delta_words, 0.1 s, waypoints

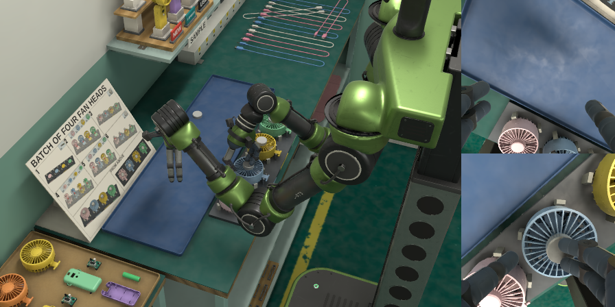R 36 1259 1315, 1 100 1, 83 -2 55, 43, tips 0 -30 145, 12 30 145, -12 31 145. L -157 1181 1237, 0 100 0, -6 0 100, 103, tips 0 61 146, 12 -59 146, -12 -59 147. Base. Camera 1348, 0 68 73, 100 0 0

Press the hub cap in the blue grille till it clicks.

R left 1 down 11 near 1 tipnear 1 tipleft 1 close 3t500501500i500499501m500496502 L left 1 away 1 tipaway 0 close 1t500500500i500500500m500500500 B500501500
